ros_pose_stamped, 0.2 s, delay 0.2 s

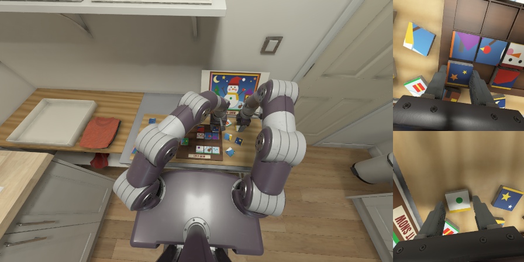R 493 -259 46, -1 0 -100, -100 -3 1, 53. L 470 -101 53, 0 0 -100, 1 100 0, 44. Base. Camera 11 2 774, 51 3 -86, 5 -100 0
right_pose: {position: {x: 0.4934, y: -0.2592, z: 0.0458}, orientation: {x: 0.716, y: -0.698, z: -0.002, w: 0.001}}
right_gripper: {position: 0.0530}
left_pose: {position: {x: 0.4696, y: -0.1008, z: 0.0531}, orientation: {x: 0.004, y: 1.000, z: 0.001, w: 0.001}}
left_gripper: {position: 0.0440}
base: {forward: 0.0000, left: 0.0000, turn_left: 0.000}

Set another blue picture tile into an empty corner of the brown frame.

right_pose: {position: {x: 0.4939, y: -0.2580, z: 0.0316}, orientation: {x: 0.716, y: -0.698, z: -0.002, w: 0.001}}
left_pose: {position: {x: 0.4694, y: -0.1004, z: 0.0403}, orientation: {x: 0.004, y: 1.000, z: 0.001, w: 0.001}}
left_gripper: {position: 0.0362}
base: {forward: -0.0002, left: 0.0002, turn_left: 0.000}
